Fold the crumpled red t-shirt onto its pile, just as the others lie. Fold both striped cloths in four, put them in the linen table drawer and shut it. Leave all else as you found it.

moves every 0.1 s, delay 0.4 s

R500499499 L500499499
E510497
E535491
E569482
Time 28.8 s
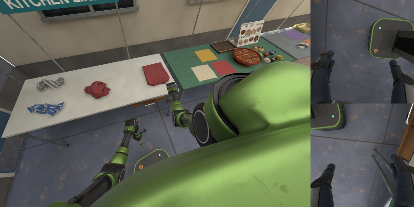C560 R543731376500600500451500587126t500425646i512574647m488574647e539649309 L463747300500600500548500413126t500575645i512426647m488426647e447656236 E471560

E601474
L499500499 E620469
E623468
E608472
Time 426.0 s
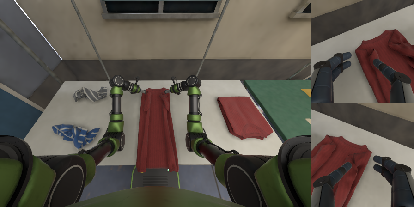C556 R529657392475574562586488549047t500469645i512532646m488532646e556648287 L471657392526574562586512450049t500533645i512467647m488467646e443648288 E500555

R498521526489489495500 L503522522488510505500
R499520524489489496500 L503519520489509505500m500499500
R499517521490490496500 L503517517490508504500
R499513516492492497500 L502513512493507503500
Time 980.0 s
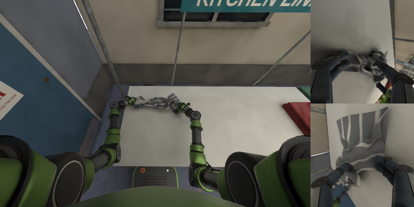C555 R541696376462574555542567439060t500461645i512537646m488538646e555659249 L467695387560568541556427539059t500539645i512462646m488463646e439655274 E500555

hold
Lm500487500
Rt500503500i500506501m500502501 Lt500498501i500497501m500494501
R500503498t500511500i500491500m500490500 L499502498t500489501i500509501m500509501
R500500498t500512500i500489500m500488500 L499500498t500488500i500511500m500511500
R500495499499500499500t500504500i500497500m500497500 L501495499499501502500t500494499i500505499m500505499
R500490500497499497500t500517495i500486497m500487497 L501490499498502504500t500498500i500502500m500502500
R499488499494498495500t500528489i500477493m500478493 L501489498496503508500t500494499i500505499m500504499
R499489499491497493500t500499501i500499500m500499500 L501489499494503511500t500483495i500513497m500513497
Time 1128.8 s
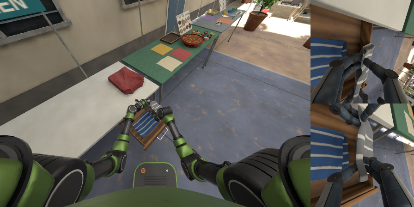C556 R506709368497571570553441561000t500490646i512506647m488507648e548658259 L483706386534581548553441561000t500510645i512493646m488493646e446657264 E500555

R489508486 L489508486
R492506490 L492505490
hold
R498501496
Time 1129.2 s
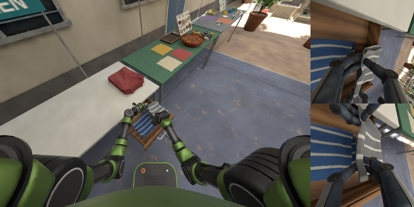C556 R500713361497571570553441561000t500490646i512506647m488507648e549659255 L478710380535581548553441561000t500510645i512493646m488493646e445658258 E500555

hold
L500500499
hold
hold
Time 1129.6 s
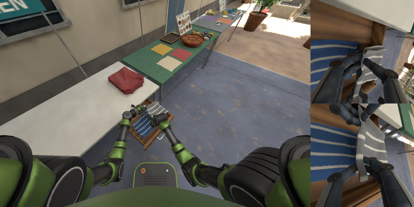C556 R498715359497571570553441561000t500490646i512506647m488507648e549659254 L475712377534581548553441561000t500510645i512493646m488493646e444659255 E500555

hold
hold
hold
L501500499
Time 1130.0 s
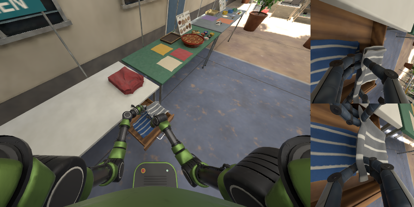C556 R498715358497571570553441561000t500490646i512506647m488507648e549659253 L475712377534581548553441561000t500510645i512493646m488493646e444659255 E500555

hold
hold
hold
hold
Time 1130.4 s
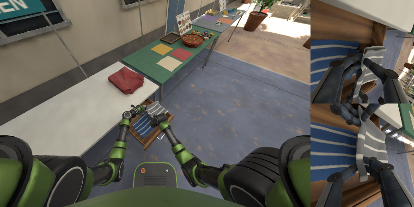C556 R498715358497571570553441562000t500490646i512506647m488507648e549659253 L475712377534581548553441561000t500510645i512493646m488493646e444659255 E500555

hold
R499500498 L499499498
R498500496 L497500496
R495501493 L494501493
R492502490500500501500 L492502490499500501500
R489502487499500501500 L490502487
R487503484499500502500 L488502485499500501500
R486503483 L486503483499500501500
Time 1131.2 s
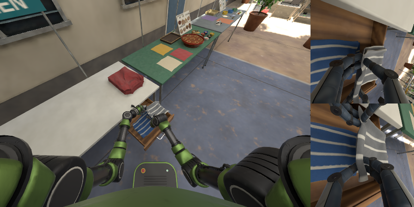C556 R497715358497571570553441562000t500490646i512506647m488507648e549659253 L475713377534581548553441561000t500510645i512493646m488493646e444659255 E500555

R486503482498500502500 L486503482498500501500
R486503482 L486503483498500502500
R486504482498500502500 L486504482
R486505483 L486504483498500502500
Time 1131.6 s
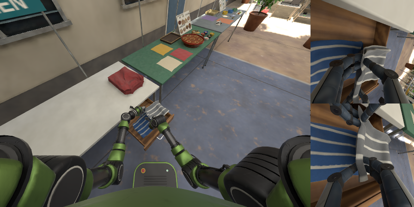C556 R494716354496572570553442562000t500490646i512506647m488507648e549659252 L472714373534582547553442562000t500510645i512493646m488493646e444659252 E500555

R486505483498500502500 L486505483498500502500
R487506483498500502500 L486506483498500502500
R487507483497500502500 L487507483498500502500
R487508483497500502500 L487508483497500502500
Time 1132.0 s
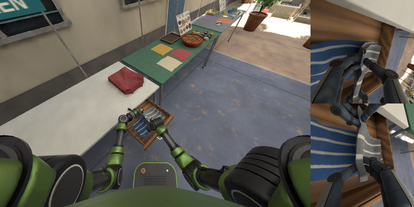C556 R490717349495573568554444563000t500490646i512506647m488507648e550659250 L467715368533583545554444563000t500510645i512493646m488493646e444660247 E500555

R487508484497500503500 L487508484497500502500
R488507485 L488507485497500502500
R490506487498500503500 L489507487498500502500
R492505489498499502500 L492505489498500502500
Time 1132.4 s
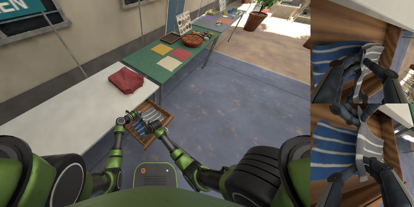C556 R485719344494574567555447564000t500490646i512506647m488507648e550659249 L463717363531585544555447564000t500510645i512493646m488493646e444660244 E500555

R494504492 L494504492
R497502495
hold
hold
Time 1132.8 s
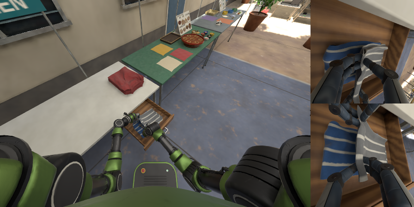C556 R481722339492576565557450565000t500490646i512506647m488507648e550659249 L459719358529586541556450566000t500510645i512493646m488493646e445660241 E500555

hold
hold
hold
R499501498 L500500498
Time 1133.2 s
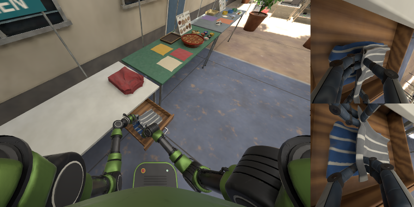C556 R480723338491577564557451566000t500490646i512506647m488507648e550659248 L457721356528587540557451566000t500510645i512493646m488493646e445660240 E500555

R499502497 L499502498
R497505496 L497505496
R496507495 L496507495
R495510493 L495510493
R494511493 L494512492
R494512493 L494512493
R495512494 L495512494
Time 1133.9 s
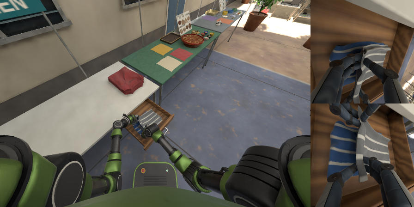C556 R479724337491577564557451566000t500490646i512506647m488507648e550659248 L457721356528587540557451566000t500510645i512493646m488493646e445660240 E500555

R497511495 L497511496
R498510496 L498510497
R499507498 L499507498
R499505498 L499505498
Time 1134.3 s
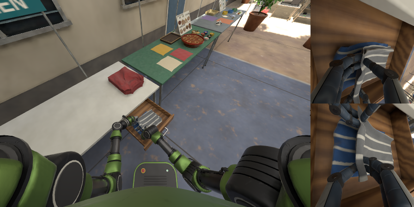C556 R478727335491577564557451566000t500490646i512506647m488507648e550659249 L455725354528587540557451566000t500510645i512493646m488493646e445660239 E500555

hold
hold
hold
hold
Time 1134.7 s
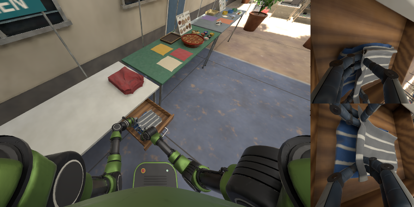C556 R477731334491577564557451566000t500490646i512506647m488507648e549659249 L454728353528587540557451566000t500510645i512493646m488493646e445660239 E500555

Rt500531480i500478487m500475485 Lt500474484i500521488m500520489
Rt500511492i500496495m500493494 Lt500492494i500504496m500503496
Rt500487499i500517499m500515498 Lt500514500i500484500m500484500
Rt500478500i500523500m500522499 Lt500522501i500477501m500477501
Rt500475501i500524501m500524500 Lt500524503i500477502m500477502
Rt500487501i500513501m500514501 Lt500512501i500487500m500488501
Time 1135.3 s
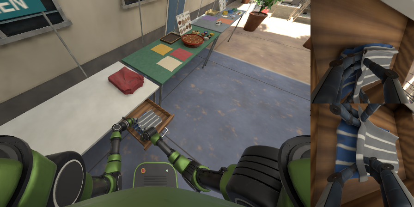C556 R476732334491577564557451566000t500490646i512507647m488508648e549659249 L454729353528587540557451566000t500510644i512493646m488493646e445660240 E500555

Rt500496500i500504500m500505500 Li500495500
Li500499500
Rt500501500m500499500
hold
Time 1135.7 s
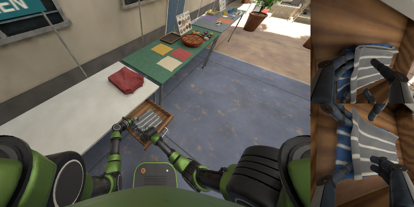C556 R476732334491577564557451566043t500469645i512529647m488529646e549659249 L454729353528587540557451566042t500531645i512472647m488471646e445660240 E500555

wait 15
R500499499499501501500 L500499499499500501500
R499498498497501502500 L500498498497500503500
R498497497494500505500 L499498497494500505500
R497496496492500507500 L497496495492500508500
R496495495490500509500 L496495494490500509500
R495493493489500510500 L495493493489500510500
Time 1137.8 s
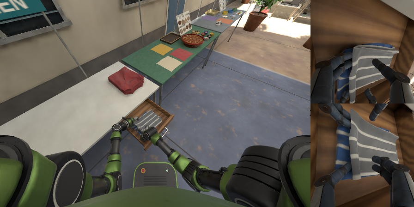C556 R476732334491577563557452566045t500468645i512531647m488530647e549659249 L454729353528588539557452567046t500532645i512469647m488469647e445660240 E500555

R494490492490500509500 L494490493490500509500
R494488492491500508500 L494487492491500508500
R494486492493500506500 L493485492493500506500
R494484492495500504500 L493484491495500504500
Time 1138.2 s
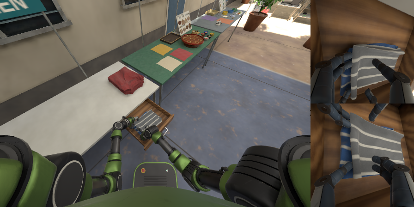C556 R475731333485581556561462570045t500468645i512531647m488530647e549659250 L453728351521593531561463570046t500532645i512469647m488469647e445660240 E500555

R494483492497500503500 L494482492496500503500
R495481493498500503500 L495480493
R497479494 L496478495498500501500
R499476495501499502500 L497477497498500499500
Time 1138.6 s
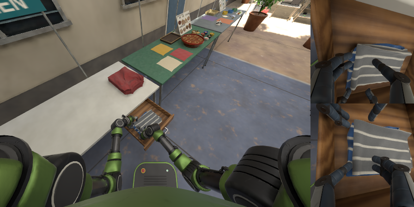C556 R473727330478585548563475573045t500468645i512531647m488530647e549659250 L450725349513597523563475573046t500532645i512469647m488469647e445660240 E500555

R501474496 L498475499498501498500
R502474497503499501500 L499473501499501497500
R502475499503499501500 L499474502500501497500
R503477499503499501500 L499476502500500497500
